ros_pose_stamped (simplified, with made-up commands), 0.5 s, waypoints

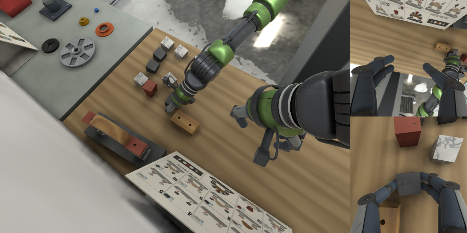R 499 -362 25, 9 -49 -87, -98 -19 1, 38, tips 0 -27 144, 12 28 146, -12 28 146. L 530 -32 321, -12 -1 -99, 20 -98 -1, 60, tips 0 39 145, 12 -38 146, -12 -38 147. Base. Camera 722 -28 739, -23 -36 -91, -66 74 -13
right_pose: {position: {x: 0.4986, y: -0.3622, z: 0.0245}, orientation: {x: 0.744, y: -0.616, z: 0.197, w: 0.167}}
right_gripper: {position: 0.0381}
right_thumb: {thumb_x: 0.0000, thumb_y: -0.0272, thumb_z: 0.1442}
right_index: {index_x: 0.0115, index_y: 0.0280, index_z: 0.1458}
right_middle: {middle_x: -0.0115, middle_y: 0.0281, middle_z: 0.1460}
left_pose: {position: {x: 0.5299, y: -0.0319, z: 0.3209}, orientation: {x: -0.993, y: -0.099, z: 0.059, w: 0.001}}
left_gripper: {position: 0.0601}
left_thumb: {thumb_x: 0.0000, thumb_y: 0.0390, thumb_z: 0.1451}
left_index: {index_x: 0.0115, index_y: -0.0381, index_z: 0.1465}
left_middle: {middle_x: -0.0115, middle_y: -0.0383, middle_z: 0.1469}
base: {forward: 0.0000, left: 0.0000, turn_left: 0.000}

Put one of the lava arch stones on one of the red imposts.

right_pose: {position: {x: 0.5194, y: -0.3705, z: 0.0845}, orientation: {x: 0.741, y: -0.619, z: 0.197, w: 0.167}}
right_gripper: {position: 0.0236}
right_thumb: {thumb_x: 0.0000, thumb_y: -0.0063, thumb_z: 0.1373}
right_index: {index_x: 0.0115, index_y: 0.0101, index_z: 0.1409}
right_middle: {middle_x: -0.0115, middle_y: 0.0102, middle_z: 0.1411}
left_pose: {position: {x: 0.5291, y: -0.0320, z: 0.3205}, orientation: {x: -0.994, y: -0.095, z: 0.060, w: 0.001}}
left_gripper: {position: 0.0600}
left_thumb: {thumb_x: 0.0000, thumb_y: 0.0392, thumb_z: 0.1451}
left_index: {index_x: 0.0115, index_y: -0.0377, index_z: 0.1464}
left_middle: {middle_x: -0.0115, middle_y: -0.0380, middle_z: 0.1468}
base: {forward: 0.0002, left: -0.0004, turn_left: 0.000}
